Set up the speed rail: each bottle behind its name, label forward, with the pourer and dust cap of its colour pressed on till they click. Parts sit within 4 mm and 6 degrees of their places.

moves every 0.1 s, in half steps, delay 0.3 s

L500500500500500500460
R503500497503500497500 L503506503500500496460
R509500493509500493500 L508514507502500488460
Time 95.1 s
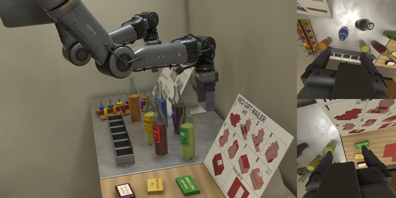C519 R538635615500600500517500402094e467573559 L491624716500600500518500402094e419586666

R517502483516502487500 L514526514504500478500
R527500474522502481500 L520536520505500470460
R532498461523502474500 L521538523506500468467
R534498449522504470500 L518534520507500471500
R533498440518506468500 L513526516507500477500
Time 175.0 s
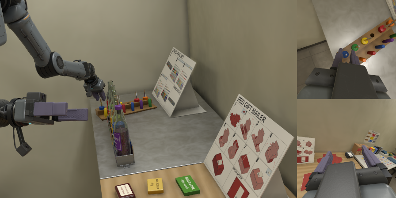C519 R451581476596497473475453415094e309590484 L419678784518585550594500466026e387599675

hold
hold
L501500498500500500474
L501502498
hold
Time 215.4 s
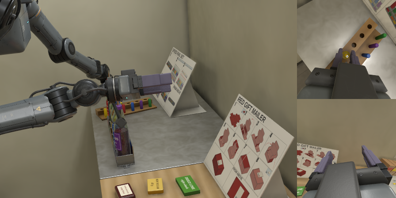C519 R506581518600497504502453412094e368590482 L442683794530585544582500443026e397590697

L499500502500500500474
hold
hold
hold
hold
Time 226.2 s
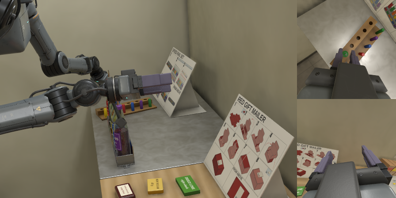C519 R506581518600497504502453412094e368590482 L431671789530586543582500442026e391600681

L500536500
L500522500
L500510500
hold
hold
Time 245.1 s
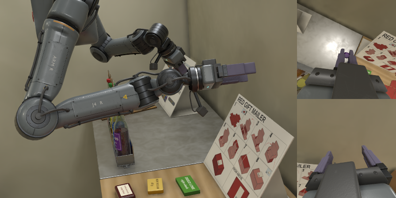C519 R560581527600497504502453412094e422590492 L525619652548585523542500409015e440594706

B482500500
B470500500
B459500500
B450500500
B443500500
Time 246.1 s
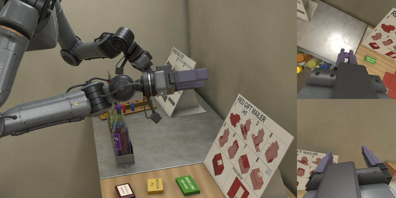C519 R525581521600497504502453412094e391590487 L490619647548585523543500409015e409594700

L502500501 B455500500
B466500500
B477500500
B489500500
hold
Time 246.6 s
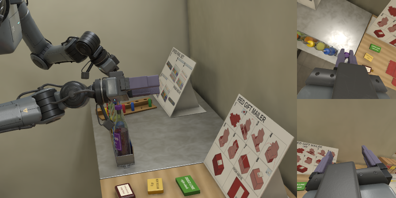C519 R496582516600497504502453412094e361590481 L461619641548585523542500409015e379594695

hold
hold
hold
hold
hold
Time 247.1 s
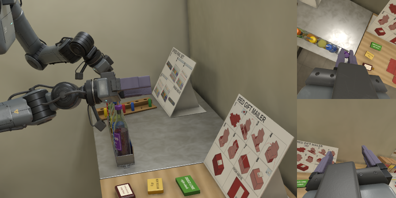C519 R493581516600496504502453412094e355590480 L458618641548585523543500409015e373594694

hold
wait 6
L500504500
L498512499498500499500
L498524499
L500538500
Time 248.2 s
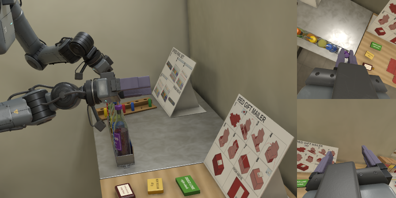C519 R492581516600497504502453412094e355590480 L457619641548585523542500409015e373594694

L501544503
L500546500
L498540499
L498526499
L497516501
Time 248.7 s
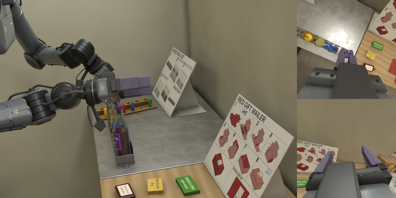C519 R492581516600497504502453412094e355590480 L457626641548585522543500410015e371593696

L496520500
L496524500
hold
L494524500
hold
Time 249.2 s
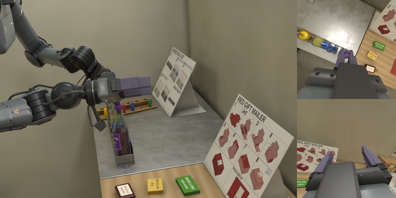C519 R492581516600497504502453412094e355589480 L457631641549584522543499410015e372591698

hold
L494526500
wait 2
L498502499499500502513
L500504500501500503517
L503504499499500502500
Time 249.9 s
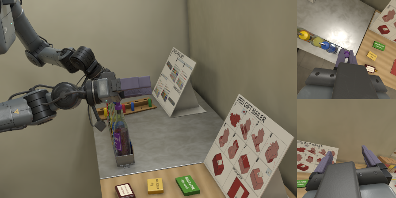C519 R493581516600497504502453412094e355590480 L457631641549584522543499410015e372591698

hold
hold
L500496500
L501478503502500501500
L501460503
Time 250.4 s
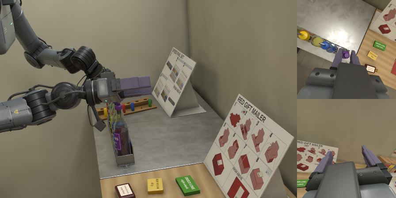C519 R492581516600497504502453412094e355590480 L457632641548585522543499410032e371592696

L503452510502500501500
L504456523502498501500
L512470547500496500500
L520488572500494500500
L521500591500492500500
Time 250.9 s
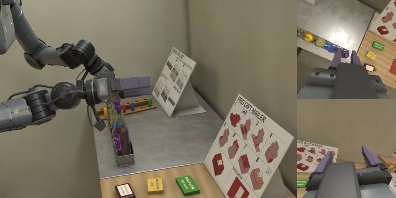C519 R492581516600497504502453412094e355590480 L458624642548585523543501409032e371593695

L523504603500490500500
L522506607500490500500
L517506607503490499500
L512506609503490499500
L509506611501490498500
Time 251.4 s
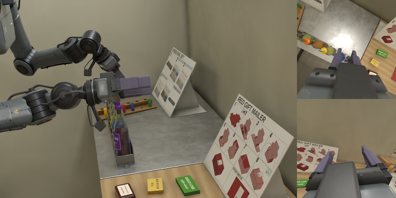C519 R492581516600497504502453412094e355590480 L462621663546585525548500412032e360598688

L506508607500488500500
L502508608502488501500
L499506611503488499500
L491506608500488500500
L484508605500488500500
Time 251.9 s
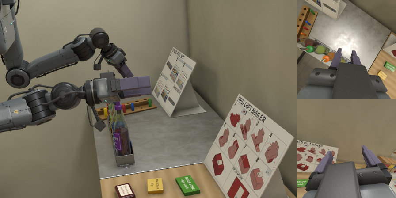C519 R492581515600497504502453412094e355590480 L465623692543585529556500417032e357605670

L479506605502488501500
L471506605502488501500
L463506604501486498500
L455510596500486500500
L450514592500486500500
